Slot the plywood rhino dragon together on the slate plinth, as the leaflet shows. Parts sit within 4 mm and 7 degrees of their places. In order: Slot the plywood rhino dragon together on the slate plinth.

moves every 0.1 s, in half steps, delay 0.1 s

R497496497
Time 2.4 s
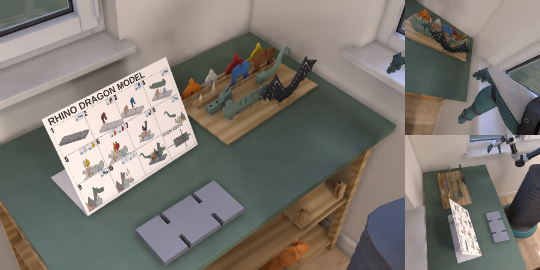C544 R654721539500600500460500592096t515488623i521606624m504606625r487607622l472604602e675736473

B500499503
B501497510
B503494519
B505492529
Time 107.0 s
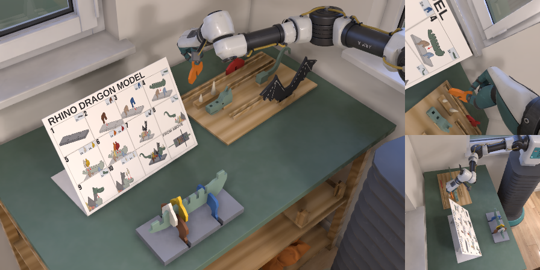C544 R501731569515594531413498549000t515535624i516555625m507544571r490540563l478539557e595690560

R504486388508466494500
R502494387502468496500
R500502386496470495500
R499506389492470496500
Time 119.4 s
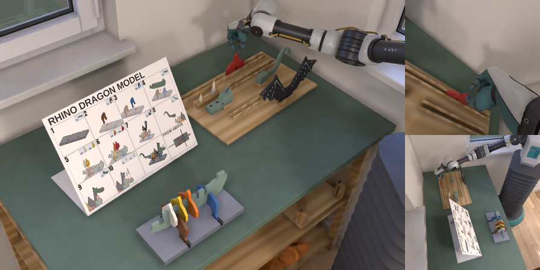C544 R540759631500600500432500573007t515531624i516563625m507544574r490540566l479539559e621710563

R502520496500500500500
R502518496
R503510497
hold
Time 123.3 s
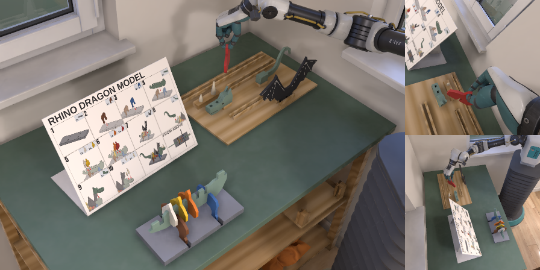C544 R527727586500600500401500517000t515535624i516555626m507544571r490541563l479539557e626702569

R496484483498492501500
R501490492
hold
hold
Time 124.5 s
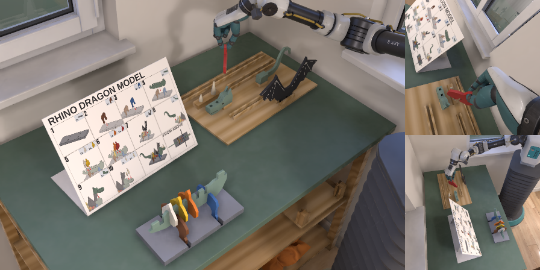C544 R526725584500600500401500512000t515535624i516555626m507544571r490541563l479539557e625703568

B498511516
B496523533
B493534548
B491543560
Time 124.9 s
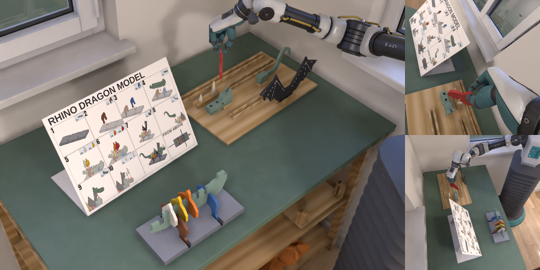C544 R519725569500600499400500506000t515535624i516555626m507544571r490541563l479539557e618703556

B490547565
B491547566
B491542561
B493535551
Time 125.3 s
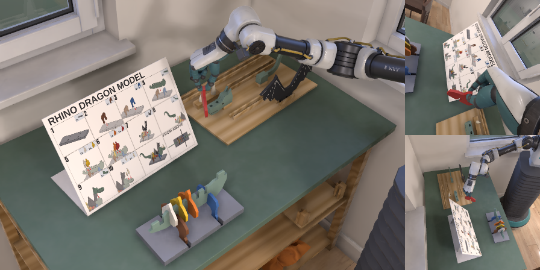C544 R507724524500600500401500489000t515535624i516555626m507544571r490541563l479539557e607703534

B495525537
B497514521
R500500503
hold
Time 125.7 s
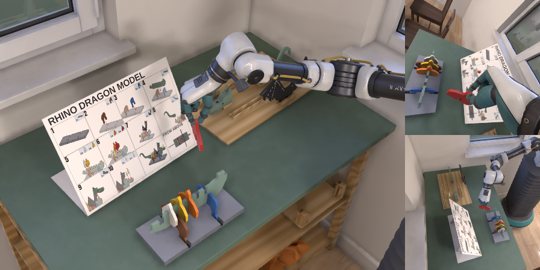C544 R504724495500600500403500477000t515535624i516555626m507544571r490541563l479539557e602703515

hold
hold
hold
hold
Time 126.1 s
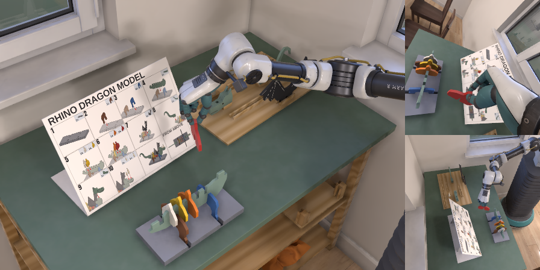C544 R503725496500600499403500477000t515535624i516555626m507544571r490541563l479539557e602703515

hold
hold
hold
hold
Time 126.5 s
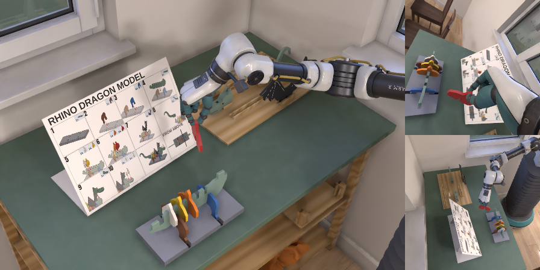C544 R504725495500600500403500477000t515535624i516555626m507544571r490541563l479539557e602703515

R504498489500496500500
R504498476500492500500
R506500456500486503500
R506502438498478504500
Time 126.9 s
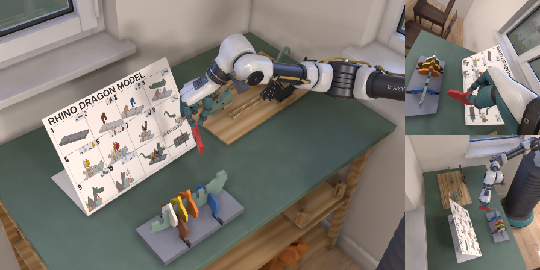C544 R504725492500600499404500473000t515535624i516555626m507544571r490541563l479539557e601705514

R506506420497470503500
R506508407497466503500
R506512407498466504500
R507514417498470504500
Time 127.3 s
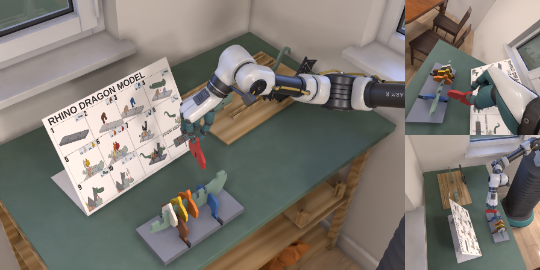C544 R504727478498600498410497456000t515535624i516555626m507544571r490541563l479539557e599710507

R506518432497474503500
R506520448497480503500
R503518469498488501500
R501514486
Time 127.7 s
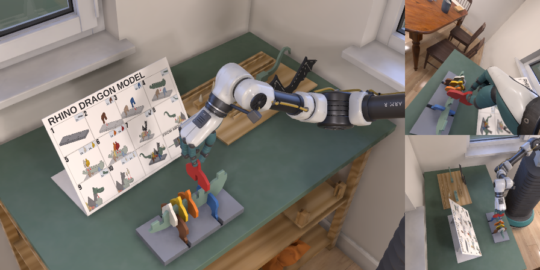C544 R505731463497600496420495440000t515535624i516555626m507544571r490541563l479539557e596717498

R503506495
hold
hold
hold
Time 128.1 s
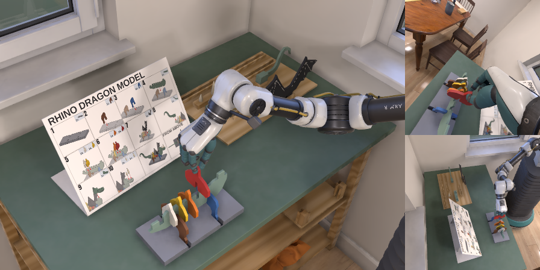C544 R505734462497600495421494438000t515535624i516555626m507544571r490541563l479539557e596718496

R502504499498500501500
R502512499
R504516499498502501500
R504516499
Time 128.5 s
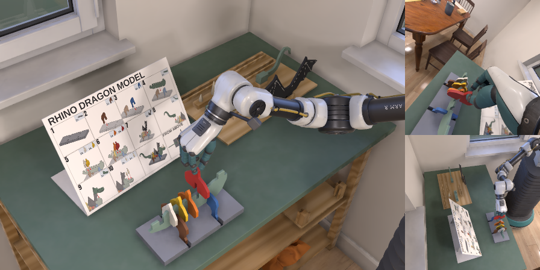C544 R505736462496600495421494439000t515535624i516555626m507544571r490541563l479539557e598719497

R504514499
R502514499
R502518499
R503522497
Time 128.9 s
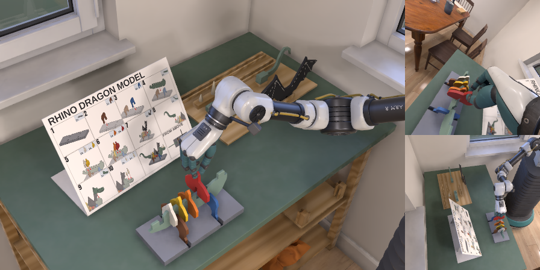C544 R505740462496600494421493439000t515535624i516555626m507544571r490541563l479539557e599721497

R503526497
R502528499
R503528500
R504526499
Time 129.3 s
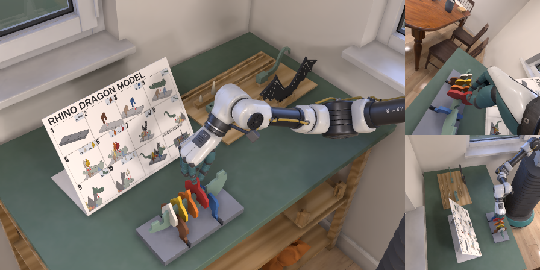C544 R505745461496600494421493439000t515535624i516555626m507544571r490541563l479539557e600722496

R503518497
R502510499
hold
hold
